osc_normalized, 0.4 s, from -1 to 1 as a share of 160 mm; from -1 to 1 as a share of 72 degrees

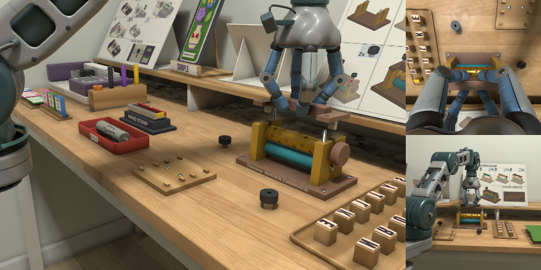R 632 -305 133, -1 0 -100, 75 66 0, 34, tips 0 -26 156, 26 0 156, 0 26 157, -26 0 157. Base. Camera 87 -639 280, 65 69 -32, 73 -69 1

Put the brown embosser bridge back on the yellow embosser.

[-0.002, 0.002, -0.084, 0.000, 0.000, 0.000, 0.76, 0.000, 0.000, 0.000, 0.000, 0.000, 0.000, 0.000, 0.000, 0.000, 0.000, 0.000, 0.000, 0.000, 0.000, 0.000]
